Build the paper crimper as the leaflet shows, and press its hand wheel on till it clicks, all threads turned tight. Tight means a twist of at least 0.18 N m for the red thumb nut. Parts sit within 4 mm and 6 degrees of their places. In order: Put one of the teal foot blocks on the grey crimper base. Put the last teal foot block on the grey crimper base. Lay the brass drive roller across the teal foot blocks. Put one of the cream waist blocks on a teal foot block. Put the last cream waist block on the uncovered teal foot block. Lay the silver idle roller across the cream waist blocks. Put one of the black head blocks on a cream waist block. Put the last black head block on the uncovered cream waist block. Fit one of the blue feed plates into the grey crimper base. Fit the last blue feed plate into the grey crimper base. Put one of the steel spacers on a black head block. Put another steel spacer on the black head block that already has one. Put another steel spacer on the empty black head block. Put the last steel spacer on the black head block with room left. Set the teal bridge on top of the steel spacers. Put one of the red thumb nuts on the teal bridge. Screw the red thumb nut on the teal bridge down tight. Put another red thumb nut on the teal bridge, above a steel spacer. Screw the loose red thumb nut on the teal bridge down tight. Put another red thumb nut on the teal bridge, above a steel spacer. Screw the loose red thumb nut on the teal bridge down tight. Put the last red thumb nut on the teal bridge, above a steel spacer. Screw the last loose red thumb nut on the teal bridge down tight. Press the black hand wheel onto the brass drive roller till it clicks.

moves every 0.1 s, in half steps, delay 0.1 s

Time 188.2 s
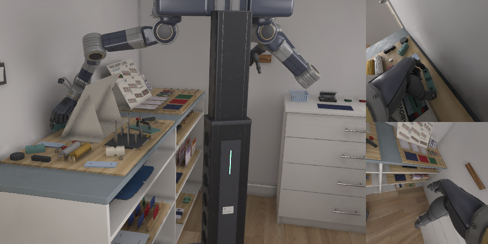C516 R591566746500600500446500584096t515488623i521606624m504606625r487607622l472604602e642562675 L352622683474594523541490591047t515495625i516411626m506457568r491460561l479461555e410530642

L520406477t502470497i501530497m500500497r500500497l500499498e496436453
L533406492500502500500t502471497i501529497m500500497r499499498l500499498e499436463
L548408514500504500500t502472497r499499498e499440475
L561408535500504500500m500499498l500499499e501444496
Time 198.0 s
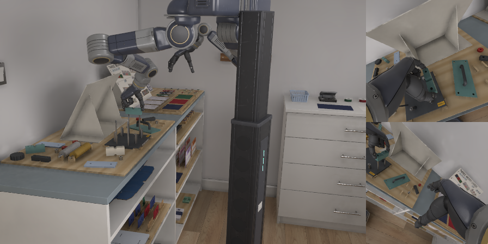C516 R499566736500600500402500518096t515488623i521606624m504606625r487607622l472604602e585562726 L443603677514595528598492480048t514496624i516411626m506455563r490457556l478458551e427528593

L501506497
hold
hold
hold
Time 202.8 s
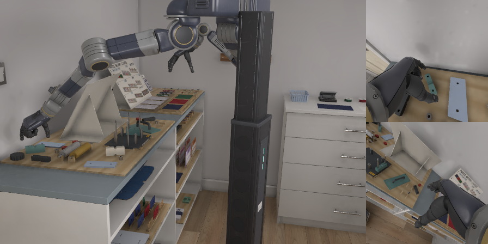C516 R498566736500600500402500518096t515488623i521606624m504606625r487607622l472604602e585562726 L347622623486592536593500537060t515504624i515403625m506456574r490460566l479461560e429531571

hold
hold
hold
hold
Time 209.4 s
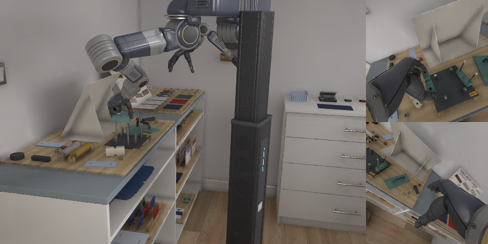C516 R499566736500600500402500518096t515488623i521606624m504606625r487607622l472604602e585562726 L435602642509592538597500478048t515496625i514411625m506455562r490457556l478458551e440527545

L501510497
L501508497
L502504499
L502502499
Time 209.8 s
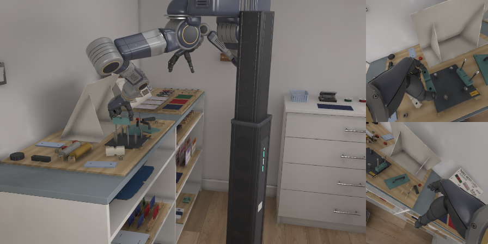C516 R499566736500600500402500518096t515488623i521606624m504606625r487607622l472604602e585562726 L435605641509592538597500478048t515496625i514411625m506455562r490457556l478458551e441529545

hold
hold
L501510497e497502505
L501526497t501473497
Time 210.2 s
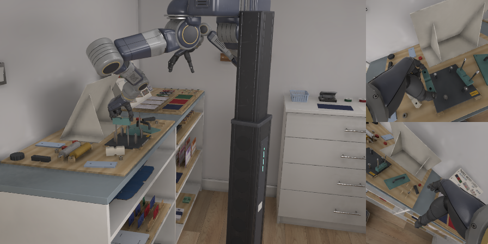C516 R499566736500600500402500518096t515488623i521606624m504606625r487607622l472604602e585562726 L435605641509592538597500478048t515496625i514411625m506455562r490457556l478458551e441530545

L502546499
L502562499e513548507
L503568497e513548509
L503564497t500475498i502525498e515544508
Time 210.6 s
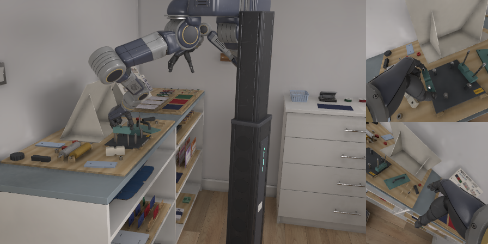C516 R499566736500600500402500518096t515488623i521606624m504606625r487607622l472604602e585562726 L435615641509592538597500478048t515496624i514411625m506455562r490457556l478458551e442536546

L502552499t500477499i502523499e514538506
L502540499t500483500i502516500e511528507
L501526497t500494500i500506500
L501514497t501500500i500499500
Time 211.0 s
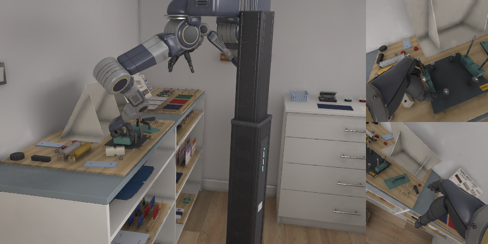C516 R499566736500600500402500518096t515488623i521606624m504606625r487607622l472604602e585562726 L436628641509592538597500478049t514496624i515411625m506455562r490457556l478458551e445545547

Lt501502500i499498500
Lt501503500i500497500
Lt500504500i500496500
L502500499t500505500i500495500m500501505r500500503l500501504
Li500497500m500502507r500501504l500501503
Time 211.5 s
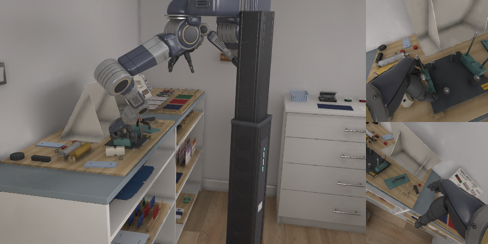C516 R499566736500600500402500518096t515488623i521606624m504606625r487607622l472604602e585562726 L435629641509592538597500478054t515500624i514407625m506455562r490457556l478458551e446546547

L502498499t500501500m500501508r500502507l501502506
L502492499m500500506r500501504l500501503
L503482495i501500500m500500505r500499503l500500503
L509468487499500503500m500500503r500500502l500500502
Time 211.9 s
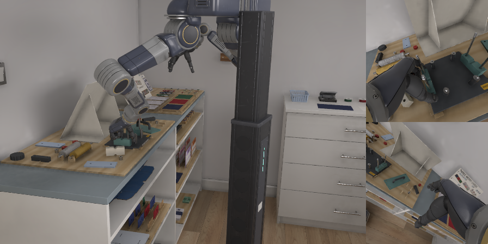C516 R499566736500600500402500518096t515488623i521606624m504606625r487607622l472604602e585562726 L436629641509592538597500478058t515503624i514404625m506457570r490459562l478460556e446546547

L513458475495500506500r500500502l501501502
L514462458490498509500l501501502e500468479
L502472445487498512500r500501501e502466479
L469484447484498515500r500501501e497466484
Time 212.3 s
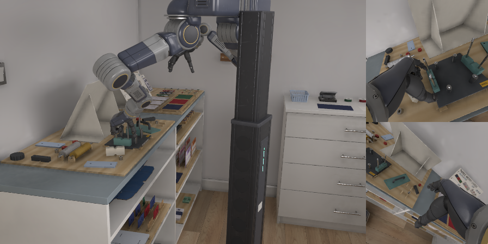C516 R499566736500600500402500518096t515488623i521606624m504606625r487607622l472604602e585562726 L437621636505594535598503478058t515502624i515404625m506457574r490459564l479461559e446540543

L436492455483498518500r500501501e489466497
L408496466483498518500
L393496472483496518500e493488504
L393500472483496518500
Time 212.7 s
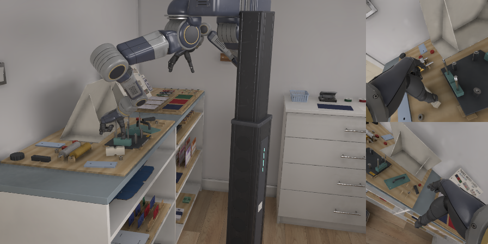C516 R499566736500600500402500518096t515488623i521606624m504606625r487607622l472604602e585562726 L427619626494597524597512479058t515503624i515404625m506457574r490460565l479461560e444533542

L405508469483498518500e499508504
L422514470484498517500e506520500
L441518470490498514500e507522502
L464516478492498509500e508520500
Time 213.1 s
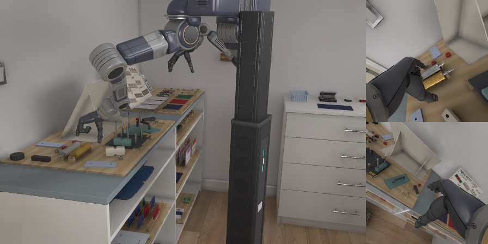C516 R498566736500600500402500518096t515488623i521606624m504606625r487607622l472604602e585562726 L404620620481597511595521478058t515503624i515404625m506457574r490460566l479461560e444534542

L484510488e510518497
L494504495499500503500
hold
hold
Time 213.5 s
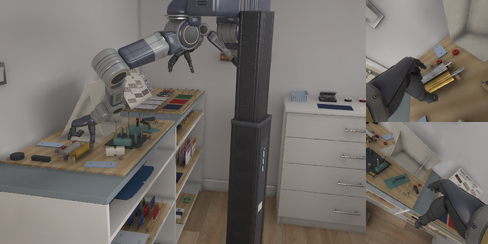C516 R499566736500600500402500518096t515488623i521606624m504606625r487607622l472604602e585562726 L396623616476597506594525478058t515503624i515404625m506457574r490460566l479461560e446537542

hold
Lt500501500m500500501
Lt500503500i502497500m499499514r500500504l500500502
Lt500506500i504494500m498485536r499500526l502504514
Lt500508499i505492499m498453547r496469553l499488540
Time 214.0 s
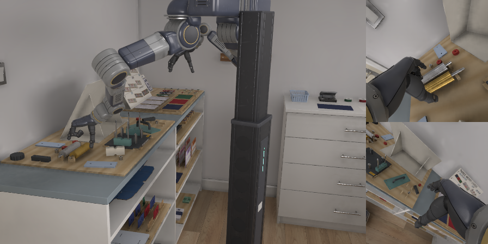C516 R499566736500600500402500518096t515488623i521606624m504606625r487607622l472604602e585562726 L396623616475597506594526478059t515504624i516403625m506457578r490460566l479461560e446538542

Lt500506499i504494499m499441535r495445551l494455546
Lm500454514r498436527l491434526
Lr501465504l494453505
Lm500492500r502482497l499479495
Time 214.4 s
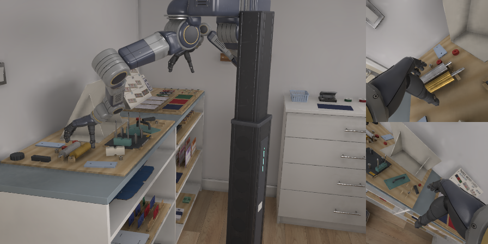C516 R499566736500600500402500518096t515488623i521606624m504606625r487607622l472604602e585562726 L396623616475597506594526478096t515512623i521394624m504398626r486404624l472411609e446538542

Li500501500m500501500r501496498l500495498
Lt500492501i500509501m500511500r500506499l501519503
Lt500489501i500514501m500511500r500512500l500523504
Lt500485501i500514501m500512500r500512500l500504502
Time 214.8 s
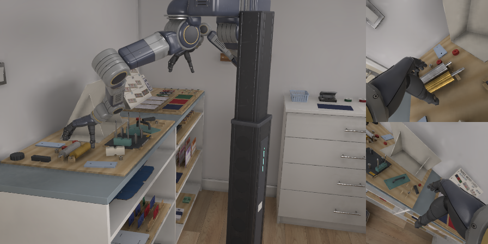C516 R499566736500600500402500518096t515488623i521606624m504606625r487607622l472604602e585562726 L396623616475597506594526478096t515510624i521397625m504399625r488398621l472405607e446538542

Lt500488500i500512500m500512500r500512500l500500501
Lt500488500i500512500m500512500r500512500l501504500
Lt500488500i500511500m500512500r500512500l501511500
Lt500488500i500512500m500512500r500512500l500502499
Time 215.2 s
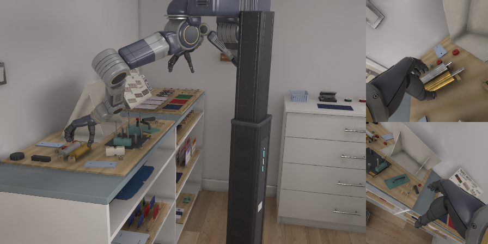C516 R499566736500600500402500518096t515488623i521606624m504606625r487607622l472604602e585562726 L396623616475597506594526478060t515492624i521417625m504417626r488416622l473420610e446538542

Lt500490500i500505500m500505500r500505500l500502500
Lt500497500i500505500m500505500r500505500
Lt500497500
Lt500497499i500503499m500502499l500501500
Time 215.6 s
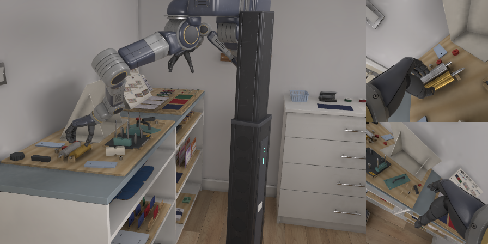C516 R499566736500600500402500518096t515488623i521606624m504606625r487607622l472604602e585562726 L396623616475597506594526478041t515482625i521426626m504426626r488425622l473424610e446538542

Lt501486498i500508499m500504499
Lt500497500i500502500m500501500
L502500499t500502501i500498501m500500501
hold
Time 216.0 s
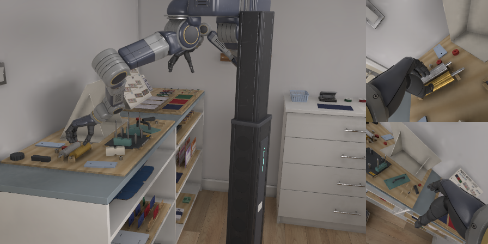C516 R499566736500600500402500518096t515488623i521606624m504606625r487607622l472604602e585562726 L396623616475597506594526478028t516473623i521431625m504429625r488427622l473424610e446538542

hold
L502500499
hold
L501502497
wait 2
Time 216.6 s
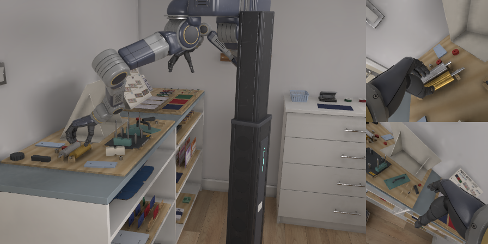C516 R499566736500600500402500518096t515488623i521606624m504606625r487607622l472604602e585562726 L396623616475597506594526478036t515479625i521427626m504428626r488427622l473424610e446538542

hold
L502500499
hold
L502500499
L502500499
hold
L502500499
hold
L499500498501498502500
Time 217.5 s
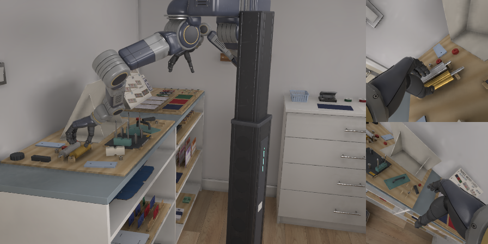C516 R499566736500600500402500518096t515488623i521606624m504606625r487607622l472604602e585562726 L396624616475597506594526478036t515479625i521427626m504428626r488427622l473424610e446538542

L499500498
L501500497
L502504499
L502512499
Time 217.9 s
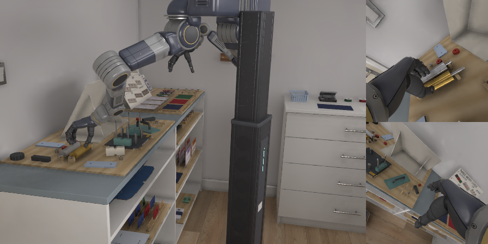C516 R499566736500600500402500518096t515488623i521606624m504606625r487607622l472604602e585562726 L396624616474596506594526479036t515479625i521427626m504428626r488427622l473424610e446539542

L502522499
L502532499t500498500i500502500m500502500r500501500
L502528499t500494500i500507500m500506500r500505500l500508500e512528505
L502518499l500509500
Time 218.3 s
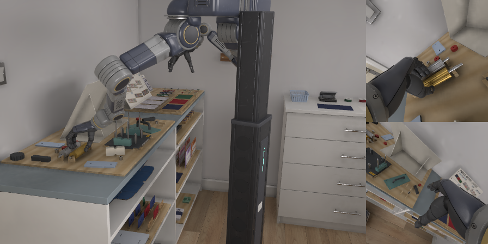C516 R499566736500600500402500518096t515488623i521606624m504606625r487607622l472604602e585562726 L396630616474597506594526479035t515478625i521428626m504429626r488427622l473425610e447543543

L501508497t500500499i500507500m500506500r500505500l500504500
Lt500493498i500503499m500501499r500507500l500505500
Lt501479494i500509497m500504498
Lt503467488i499515494m500507496
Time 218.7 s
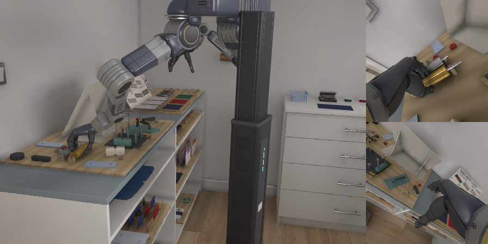C516 R499566736500600500402500518096t515488623i521606624m504606625r487607622l472604602e585562726 L396632616474596506594526479028t515476624i521434626m504433626r488434622l472433610e449546543

Lt504459482i499520492m500510495r500506498
L502494499m500510496r500507497
L502486499500500500500i499521492m500511496l500501500
L508464506
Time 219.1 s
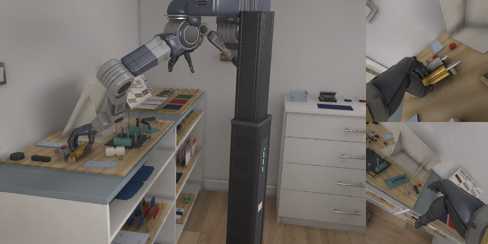C516 R499566736500600500402500518096t515488623i521606624m504606625r487607622l472604602e585562726 L396631616474597506594526479025t515474624i521434625m504433625r487434622l472436610e449545543

L517440516t504464485i500520493m500510496r501506498
L530418528t502468488i501517494m501508497r501504499e482462497
L541402538t501471490i501516495m501507498r501503499e476456503
L551404551t500473491i500515495m501506498e474470517
